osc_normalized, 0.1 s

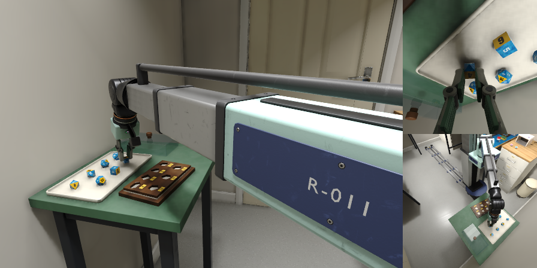R 706 -529 42, 27 -22 -94, 64 77 0, 15. Base. Camera 274 89 337, 26 -92 -31, -96 -26 -2

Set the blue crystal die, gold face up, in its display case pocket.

[-0.053, 0.067, 0.025, 0.000, -0.001, -0.142, 0.81, 0.000, 0.000, 0.000]
